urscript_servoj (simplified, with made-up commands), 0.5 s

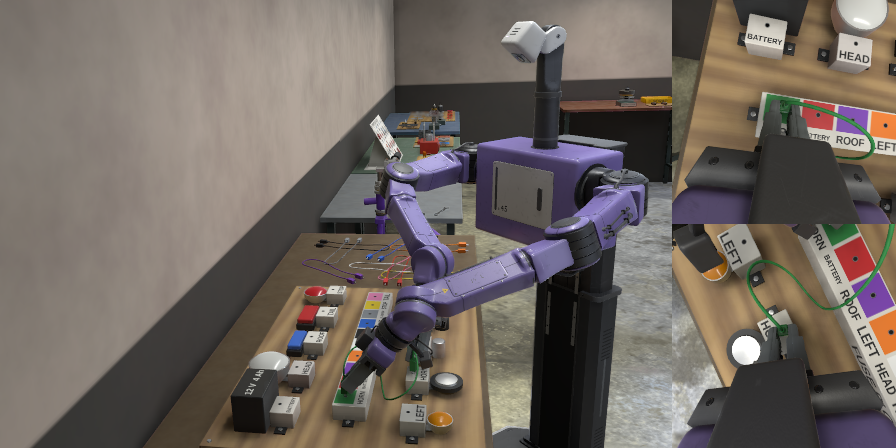R joints 91 -2 69 71 -95 -55 69, 580 141 78, 47 29 -84, 53 -85 1, 12. L joints 85 23 73 47 -50 -44 -19, 746 145 79, 47 -42 -78, -67 -74 -1, 12. Torso joints 746. Base. Camera 1333 1099 749, -49 -82 -29, -85 52 -4
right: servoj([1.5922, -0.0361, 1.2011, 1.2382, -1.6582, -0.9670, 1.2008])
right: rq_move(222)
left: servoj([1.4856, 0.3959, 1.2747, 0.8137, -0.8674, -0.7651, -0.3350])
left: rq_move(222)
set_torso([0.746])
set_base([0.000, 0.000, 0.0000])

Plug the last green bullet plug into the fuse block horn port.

right: servoj([1.5731, -0.0486, 1.2078, 1.1955, -1.6185, -0.9684, 1.1478])
right: rq_move(255)
left: servoj([1.4222, 0.3150, 1.3013, 0.6630, -0.8245, -0.8159, -0.4020])
left: rq_move(255)
set_torso([0.745])
set_base([0.000, 0.000, -0.0007])
